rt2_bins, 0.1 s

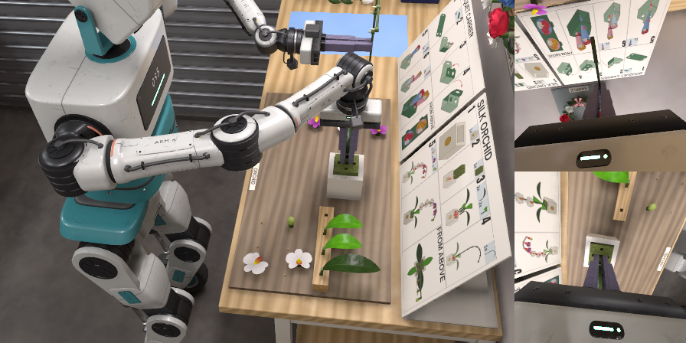R 551 58 112, 0 1 -100, -100 -2 0, 8. L 580 351 214, 100 1 0, -1 100 -1, 4. Base. Camera 549 -896 1149, -15 64 -75, 99 16 -6

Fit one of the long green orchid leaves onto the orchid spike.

0 128 128 132 128 128 128 219 128 128 128 128 128 128 255 128 128 128
